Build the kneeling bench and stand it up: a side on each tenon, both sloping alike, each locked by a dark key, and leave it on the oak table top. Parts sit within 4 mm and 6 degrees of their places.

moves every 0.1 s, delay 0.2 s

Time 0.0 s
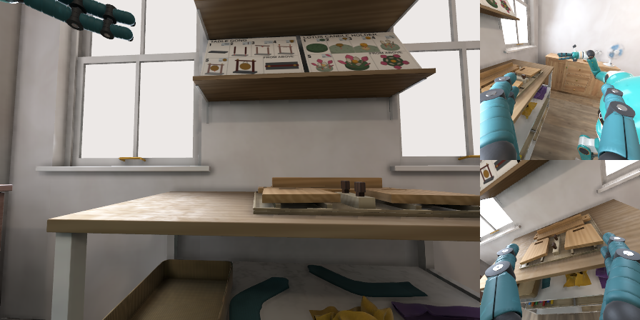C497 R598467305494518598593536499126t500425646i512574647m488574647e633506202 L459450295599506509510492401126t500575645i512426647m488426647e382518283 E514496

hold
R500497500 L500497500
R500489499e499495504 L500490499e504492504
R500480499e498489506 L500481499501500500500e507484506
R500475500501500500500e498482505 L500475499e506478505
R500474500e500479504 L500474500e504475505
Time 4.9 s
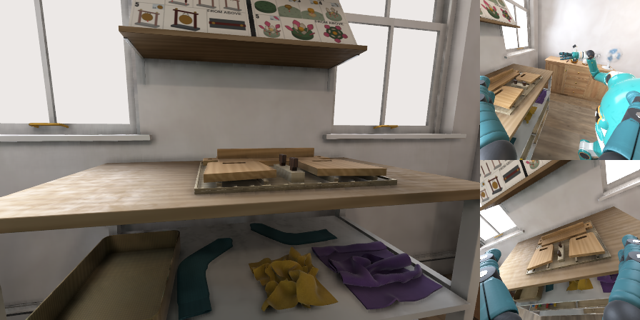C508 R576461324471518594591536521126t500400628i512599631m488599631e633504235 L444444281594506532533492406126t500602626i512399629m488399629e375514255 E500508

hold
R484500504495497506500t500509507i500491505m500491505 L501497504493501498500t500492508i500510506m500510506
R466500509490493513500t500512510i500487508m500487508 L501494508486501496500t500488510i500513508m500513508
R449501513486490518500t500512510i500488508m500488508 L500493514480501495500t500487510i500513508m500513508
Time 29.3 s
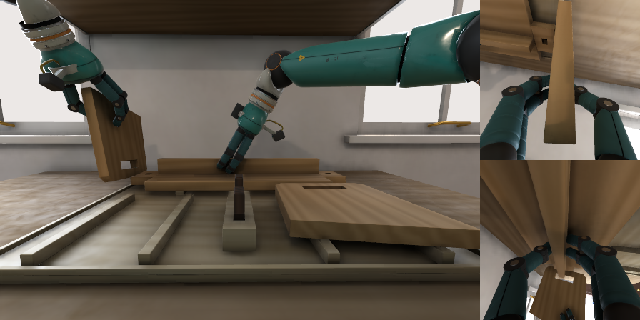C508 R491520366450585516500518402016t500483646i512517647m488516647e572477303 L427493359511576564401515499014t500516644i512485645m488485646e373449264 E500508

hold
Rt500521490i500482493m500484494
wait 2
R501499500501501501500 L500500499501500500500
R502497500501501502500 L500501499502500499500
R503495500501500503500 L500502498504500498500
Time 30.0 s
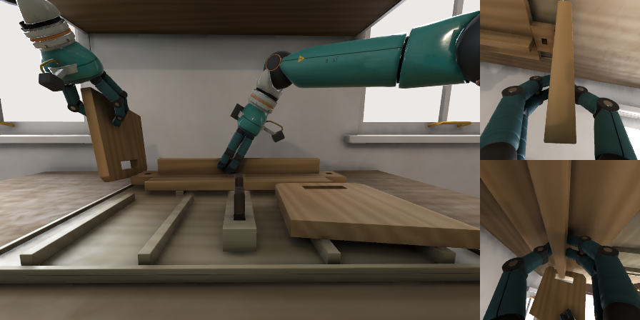C508 R491520366450585516500518402013t500485644i512516646m488514646e572478303 L427493359511576564401515499014t500516644i512485645m488485646e373449264 E500508

R503494500501500504500 L500502497504500498500
R502492500500500505500 L501502497504500498500
R502491499500500504500 L501501497504500499500
R501492499501500503500 L499501498504500499500
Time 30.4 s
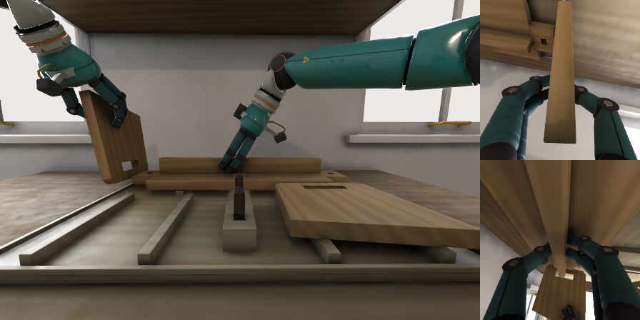C508 R492520366447583517498519402013t500485645i512516646m488514646e574478302 L427494359512573567401517500014t500516644i512485645m488485646e372449262 E500508

R501491499501500503500 L499501498
R501492499 L500500499502500499500
R501494499501500502500 L501500499
hold
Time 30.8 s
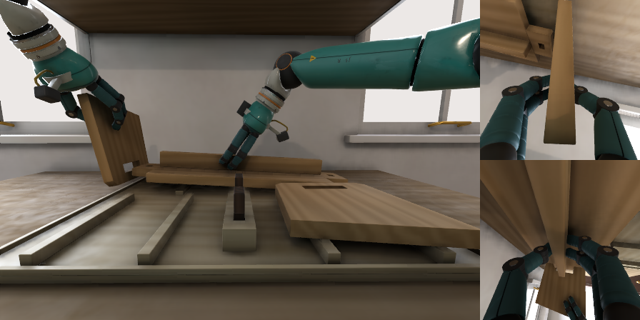C508 R492517366443581516498518402013t500485645i512516646m488514646e576479302 L427495358513570570402519500014t500516644i512485645m488485646e371450261 E500508

hold
hold
hold
hold
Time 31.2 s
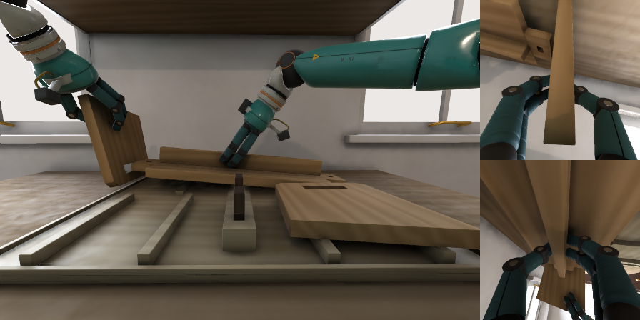C508 R492517366442580517497519402013t500485645i512516646m488514646e577479301 L427496358514569571402519501014t500516644i512485645m488485646e370450260 E500508

R500497499
L500499498
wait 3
L501497500501499500500
L502496500
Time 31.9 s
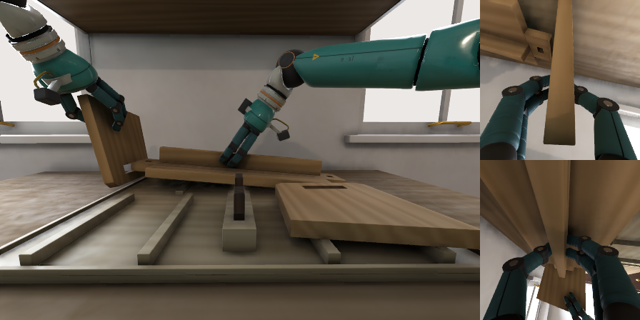C508 R492516366442580517497519402013t500485645i512516646m488514646e577479302 L427496358514569571402519501014t500516644i512485645m488485646e370450260 E500508

L502496500
L501496499501500500500
hold
L501497499
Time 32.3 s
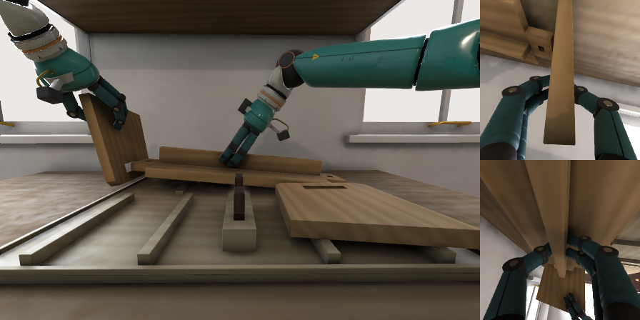C508 R492516366442580517497519402013t500485645i512516646m488514646e577479302 L428495358513569571402519500014t500516644i512485645m488485646e371450261 E500508

hold
hold
hold
L502499499501500500500
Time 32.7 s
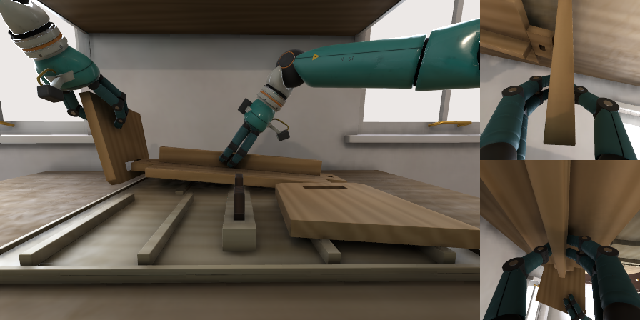C508 R492516366442580517497519402013t500485645i512516646m488514646e577479302 L428494358513568572402519500014t500516644i512485645m488485646e371450261 E500508

L503499499
L505499499
L505498499
L505498499
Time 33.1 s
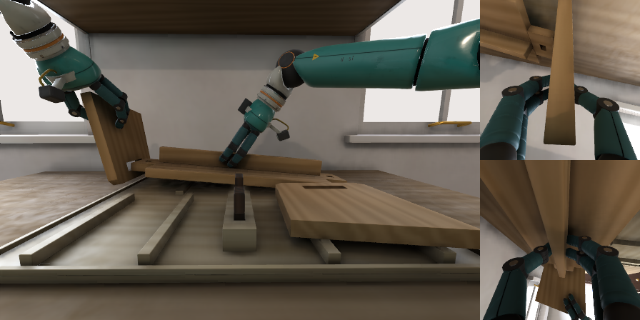C508 R492516366442580517497519402013t500485645i512516646m488514646e577479302 L429495358513568572402519500014t500516644i512485645m488485646e371450261 E500508

L504497499
L503496499501500501500
L503496499501500502500
L506496500500500505500
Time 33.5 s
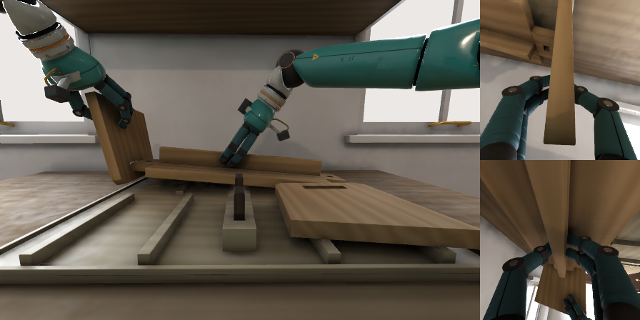C508 R492516366442580517497519402013t500485645i512516646m488514646e577479302 L431494358513568572402519500014t500516644i512485645m488485646e371450262 E500508

L510496500500500507500e509494512
L512497499501500508500e510494513
L513498499501500508500e511496514
L511499499500500506500
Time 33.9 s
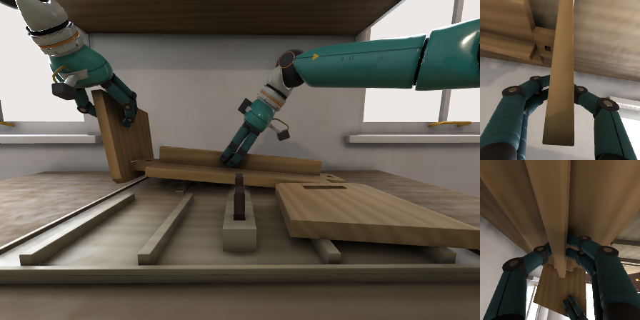C508 R492517366442580517497519402013t500485645i512516646m488514646e577479301 L434494358507569572401511500014t500516644i512485645m488485646e375449267 E500508

L509499499
L506499499501500501500
hold
hold
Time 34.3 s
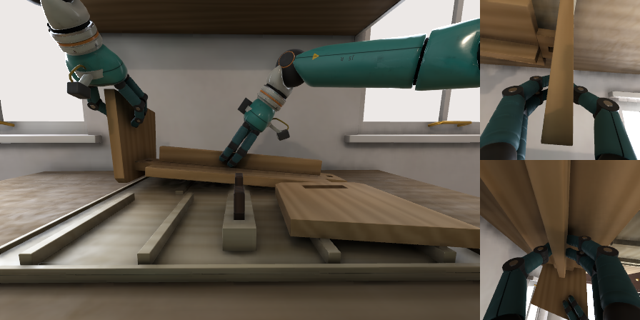C508 R492516366442580517497519402013t500485645i512516646m488514646e577479302 L438493358502569572400504500014t500516644i512485645m488485646e378448271 E500508

hold
L504499499
L509500499500500500500
L513500499
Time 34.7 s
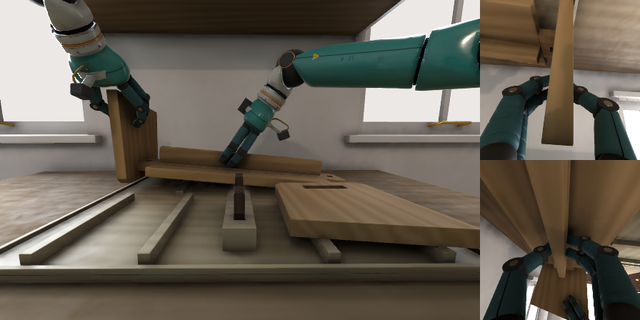C508 R492516366442580517497519402013t500485645i512516646m488514646e577479302 L438493358502569572400503500014t500516644i512485645m488485646e378448271 E500508

L515500499
L515500499
L513500499
L511499499
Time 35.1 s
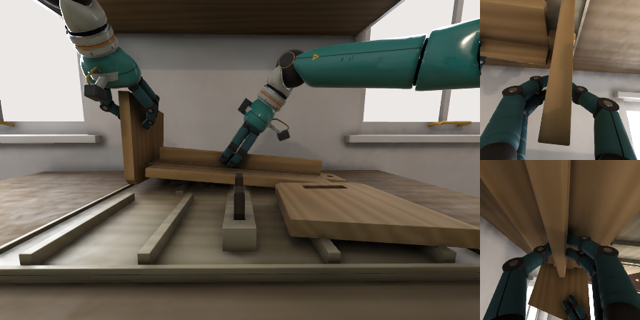C508 R492516366442580517497519402013t500485645i512516646m488514646e577479302 L444494358502569572400503500014t500516644i512485646m488485646e381448275 E500508

L509499499
L507499499
L504499499
L502499499
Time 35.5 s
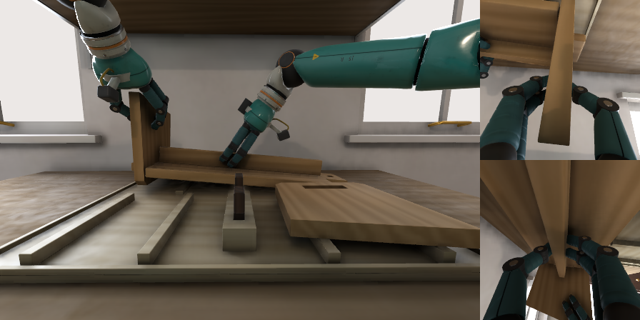C508 R492516366442580517497519402013t500485645i512516646m488514646e577479302 L449494358502569572400503500014t500516644i512485646m488485646e384448278 E500508

hold
Lt500480491i500515494m500520490
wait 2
L500500499
R500498499500500499500 L499501499
L499502499500500498500
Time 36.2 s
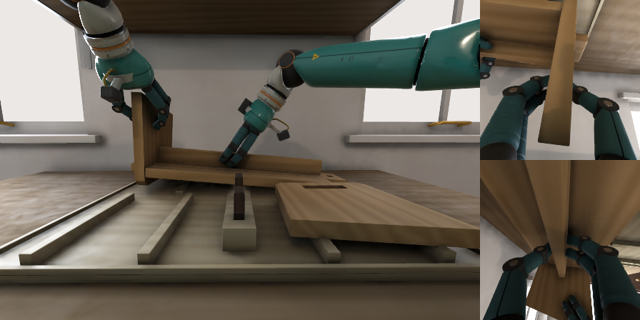C508 R492516366442580517497519402013t500485645i512516646m488514646e577479302 L449495359502569572400502500014t500516644i512485646m488485646e384448279 E500508

R499499499501500499500 L498503499
R499499499501500498500 L498503499501500498500e498498497
L498503499501500498500e496499496
R499498500501500499500 L499501499501500497500
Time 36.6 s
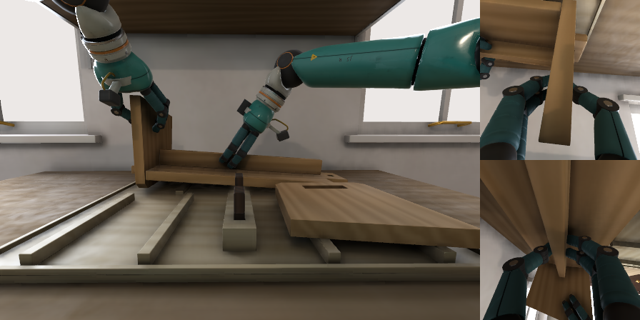C508 R492518366444581517498519402013t500485645i512516646m488514646e576479302 L448497358503569572400504500014t500516644i512485646m488485646e383449278 E500508

L499502499
L500500499500500499500
R500497499500500500500
hold
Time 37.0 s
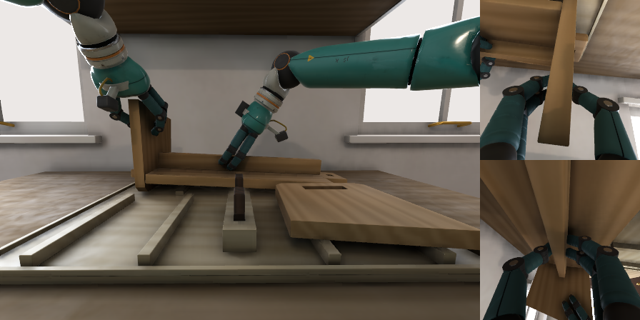C508 R492518366445582517498519402013t500485645i512516646m488514646e575479302 L448498358504569572400506500014t500516644i512485646m488485646e383449277 E500508

hold
R500498499t500511496i500490497m500491497 Lt500490497i500507498m500511496
Rt500501500i500499500m500499500 Lt500500501i500501500m500501500
Rt500499500i500501500m500501500 Lt500501500i500499500m500499500
Rt500498500i500503500m500503500 Lt500502499i500497500m500497500
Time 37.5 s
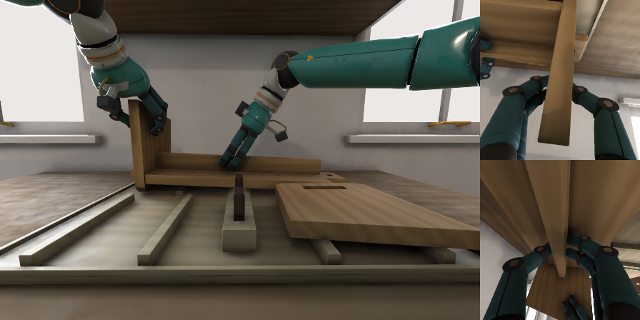C508 R492518366445582516498519402014t500485645i512517646m488515646e575479302 L448498358504569572400506500015t500517645i512485646m488484646e383449277 E500508

Rt500497499i500504499m500504499 Lt500502499i500496500m500496500
Rt500492499i500508500m500508500 Lt500508500i500491500m500492500
Rt500487499i500511500m500512500 Lt500511500i500488500m500489500
Rt500489501i500508501
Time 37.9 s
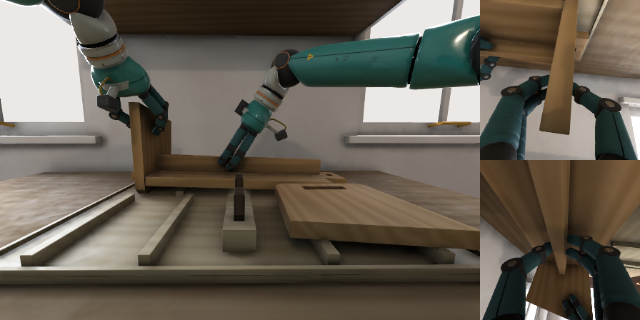C508 R491517366445582517498519402019t500482645i512519646m488517646e575478302 L448497358505569572400507500021t500520645i512483646m488482646e382449277 E500508

Rm500507500 Lt500505500
Ri500502500
Lm500499500
Lm500499500
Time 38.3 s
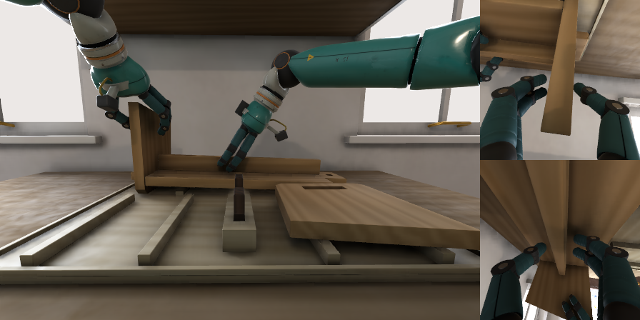C508 R492518366445582517498519402043t500469646i512529647m488529646e575478302 L448498358505569572400507500042t500530645i512471646m488471646e382449277 E500508

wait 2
R500494500i500501500m500501500 L500496497
R500484500 L500488490
R503472500501499500500 L501478481t500509500i500491500m500491500
R507462499502497501500 L501470475t500518500i500482500m500483500
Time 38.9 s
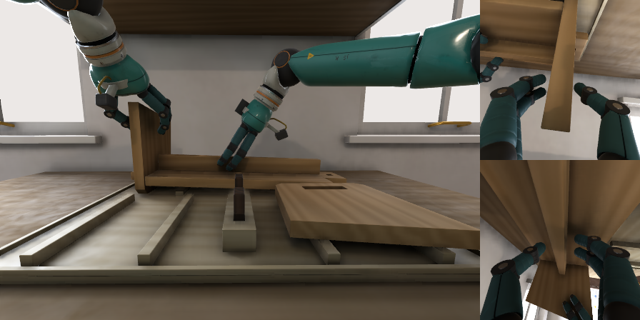C508 R492516366445582517498519402044t500469646i512530646m488530646e575478302 L448497357505569572400507500043t500531645i512471646m488470646e382449277 E500508

R519458497506494503500 L502467471499501501500t500524500i500476500m500476500
R534462495512489505500 L503466468499502502500t500524500i500476500m500474500e495483484
R545467492516486506500 L509474465497508504500t500527500i500474500m500477500
R548470488517486506500 L519486460493517508500t500523498i500474497m500476497
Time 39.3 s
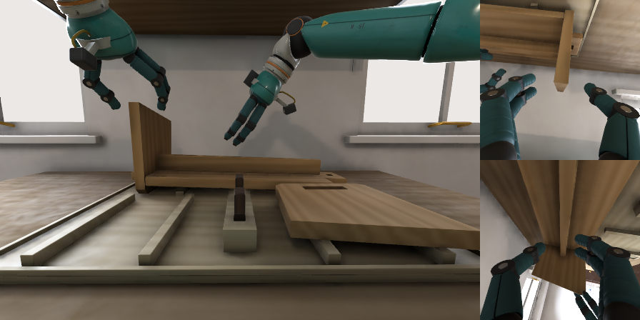C508 R497500365442579519504526403045t500469646i512531646m488531646e579472301 L449484346505569572400506501083t500551645i512451647m488450647e380445272 E500508

R547471484518487505500 L529497459490524511500t500516497
R546473480518488503500 L538505463490527511500m500490497
R546474476517489502500e546495465 L545511468490528510500t500503499e520490519
R545475473517490502500 L551513472491528509500t500502500e527490525
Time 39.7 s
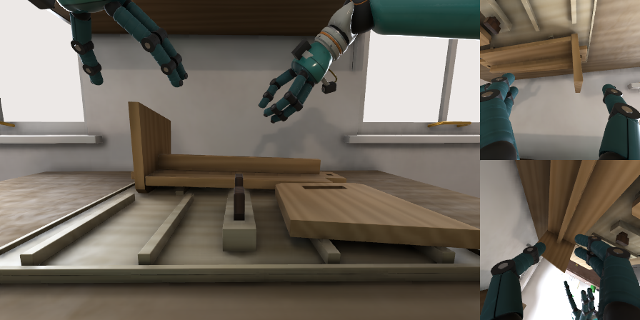C508 R520485358431567527521554419045t500469646i512531646m488531646e605472289 L461479327516578560406494533126t500578643i512422644m488423645e381439270 E500508

R544476470517491501500 L553515476492527507500t500501500e532494529
R543480468516492500500 L554517481493526506500e537499532
R541479466515493499500 L555518485494526504500e539503532
R541481464514494499500 L555520488494526503500e541508531
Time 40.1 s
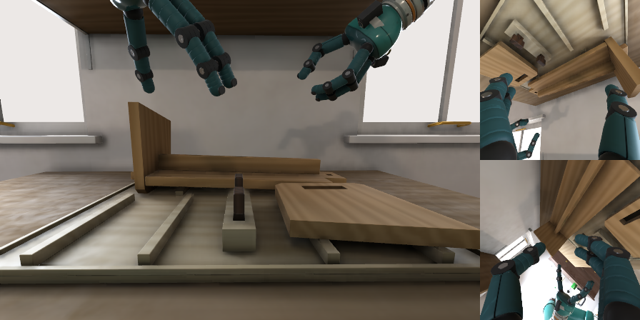C508 R539475345427559534530573438045t500469646i512531646m488531646e623469270 L484486316527587542427490568126t500580643i512421644m488422644e394436282 E500508

R536484466512495499500 L555521491494526502500e543511529
R527488473510496499500 L555523493495526501500
R516492484506497499500 L554525497496527500500
R506497494 L553528500496528498500
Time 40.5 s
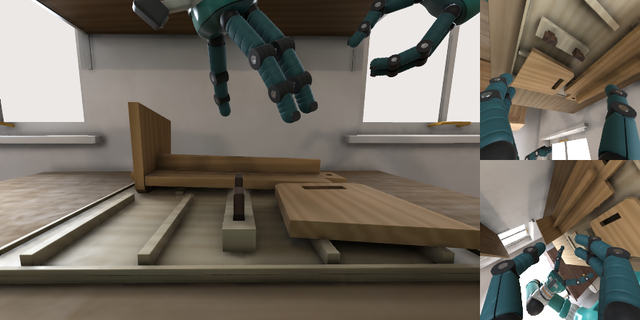C508 R554468331425553540535582456045t500469646i512531646m488531646e633459247 L508495312535591522459494591126t500580643i512421644m488422644e413441295 E500508

L547527503496526497500
R500500500500500500500 L536524504497522497500
R500500500 L524517503499516497500
L515511502499510497500
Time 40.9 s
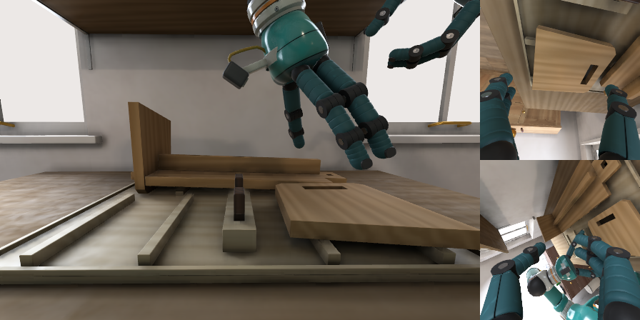C508 R555467330425553539536583457045t500469646i512531646m488531646e633456243 L526506312541591504492499600126t500580643i512421644m488422644e427450301 E500508

R500500500 L508506502500506498500
L504503501
L502501500500501500500
hold
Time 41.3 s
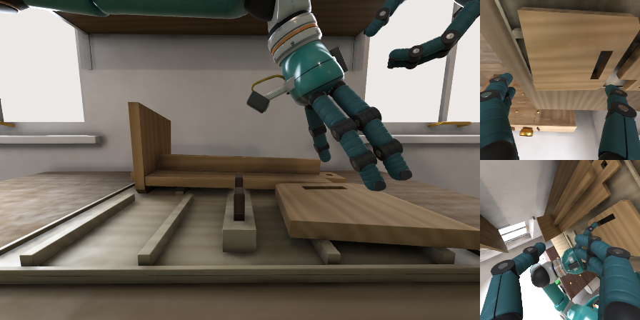C508 R555467330425553540536583458045t500469646i512531646m488531646e633456243 L533510313544590497506500600126t500580643i512421644m488422644e433458304 E500508

hold
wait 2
L499500501
R500501500
hold
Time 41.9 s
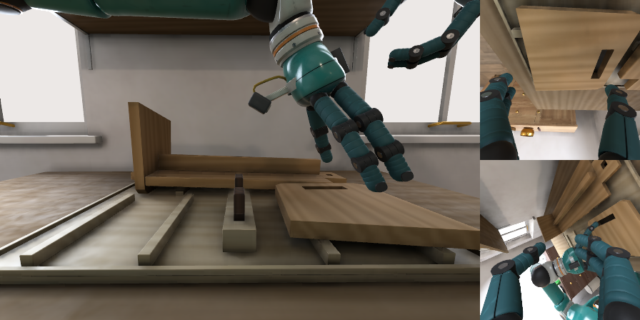C508 R555467330425553540536583458045t500469646i512531646m488531646e633456243 L533510313544590497507500600126t500580643i512421644m488422644e433458304 E500508

hold
hold
L499510498501499500500
L498520497
L498525497501499500500
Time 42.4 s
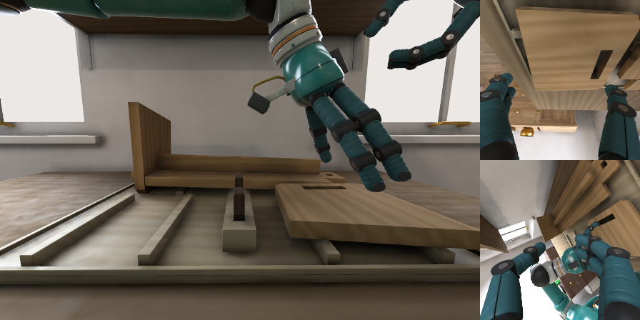C508 R555467330425553540536583458045t500469646i512531646m488531646e633456243 L533510313544590497507500600126t500580643i512421644m488422644e433458304 E500508

L499524497e499508501
L500520497
L500514499
L500510500
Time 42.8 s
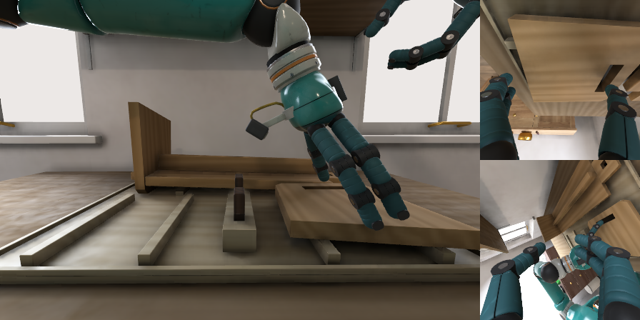C508 R555467330425553540536583458045t500469646i512531646m488531646e633456243 L532520312544590498505499600126t500580643i512421644m488422644e433462304 E500508

L500507500
L500504501t500499500
Lt500498500
L500501502
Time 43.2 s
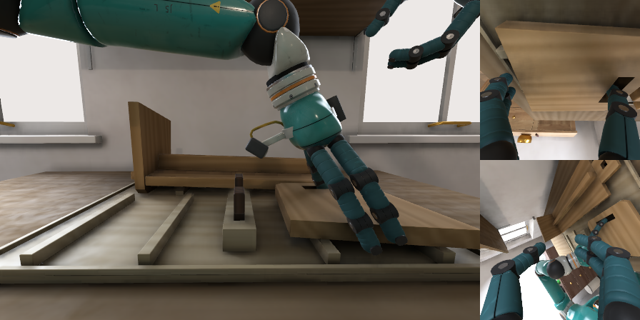C508 R555467330425553540536583458045t500469646i512531646m488531646e633456243 L532525311544590499505499600126t500581643i512421644m488422644e433464304 E500508

L500500503t500498501i500504503m500502502
L500499503t500500501i500512503m500510503
L500499503t500501500i500513502m500512502
Li500508500m500510501
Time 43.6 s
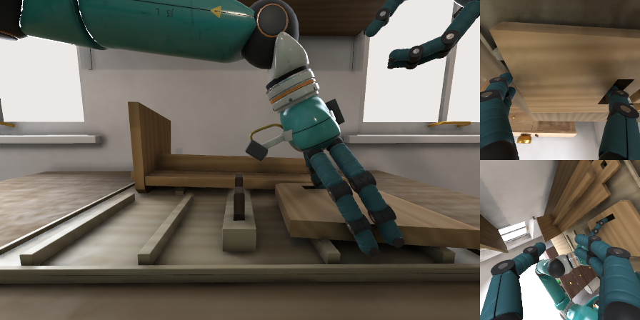C508 R555467330425553540536583458045t500469646i512531646m488531646e633456243 L532525312544590498505499600126t500579643i512422644m488422644e433464305 E500508

Li500504500m500505500
Lt500489504i500505502m500505502
L500500500t500477508i500513504m500513504
Lt500469508i500520504m500521504
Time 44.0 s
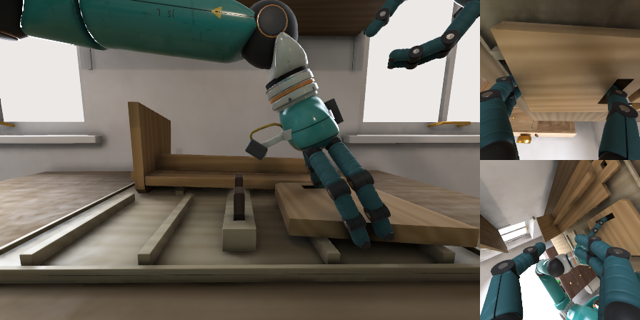C508 R555467330425553540536583458045t500469646i512531646m488531646e633456243 L532525313544590498505499600126t500580643i512434646m488433646e433464305 E500508

Li500521503m500522504
L500500499t500470507i500523502m500524503
L500493498t500471507
R501499500 L500484497
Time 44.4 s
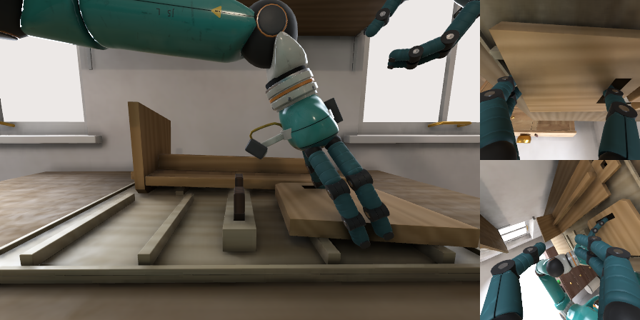C508 R555467330425553540536583458045t500469646i512531646m488531646e633456243 L532525313544590499505499600125t500575645i512434647m488433647e433464304 E500508

R501499500 L497472498499499499500
L492464500497498497500
L483463506493495495500
L474466512489493493500
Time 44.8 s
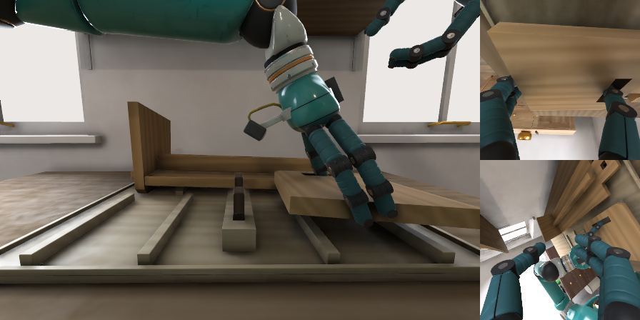C508 R556467330425553540536583458045t500469646i512531646m488531646e633456243 L530514312545589497504501600125t500575645i512434647m488433647e430460304 E500508

R499501500 L469470517486493492500
L468473521486493492500
L468477527486492492500
R498500500 L469479531486492492500
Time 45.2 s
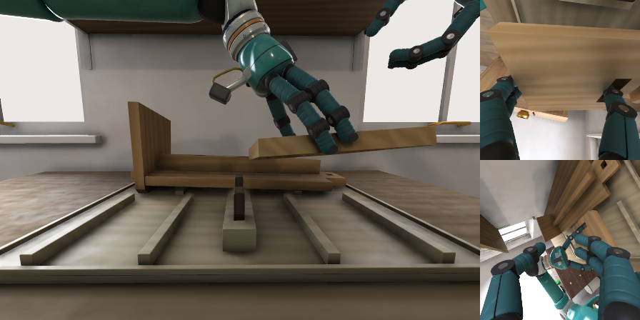C508 R556467330425553540536583458045t500469646i512531646m488531646e634456243 L518501319556582487494520598125t500575645i512434647m488433647e416461301 E500508

R487503499 L469483535486492491500
R474507497 L469485537487492492500
R460510495 L474489532489493493500
R454512494 L481491524492495495500
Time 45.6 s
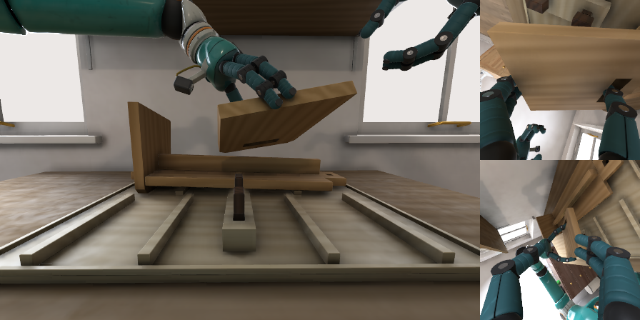C508 R552468329425553540537583458045t500469646i512531646m488531646e633457244 L506494331566572479488539591125t500575645i512434647m488433647e410464299 E500508

R459511494 L487495516495497497500
R469508495 L492496510497498498500
R479505497 L497498505
R487503498 L499498502t500471507i500524503
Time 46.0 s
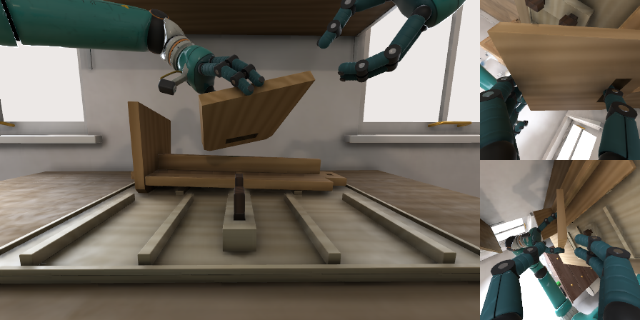C508 R534472327425553539537583458045t500469646i512531646m488531646e631463255 L499491340572565476485549586125t500575645i512434647m488433647e409467299 E500508

R493502499
hold
hold
hold
